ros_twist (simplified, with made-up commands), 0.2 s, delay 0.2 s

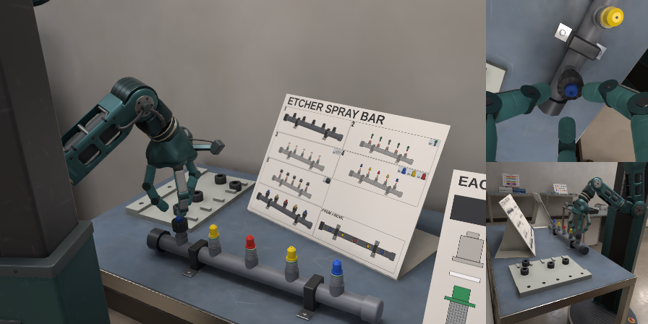R 234 -139 127, -1 0 -100, -88 48 1, 36, tips 0 -26 152, 22 13 153, -23 13 152. Base. Camera -610 -416 556, 92 15 -37, 14 -99 -6

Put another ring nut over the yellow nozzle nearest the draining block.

twist: {linear: {x: 0.229, y: 0.069, z: -0.062}, angular: {x: -0.02, y: 0.01, z: 0.95}}
gripper: {position: 0.038}
thumb: {thumb_x: 0.000, thumb_y: -0.006, thumb_z: 0.000}
index: {index_x: 0.000, index_y: 0.000, index_z: 0.000}
middle: {middle_x: 0.000, middle_y: 0.000, middle_z: 0.000}
cmd_vel: {linear: {x: 0.000, y: 0.000}, angular: {z: 0.00}}
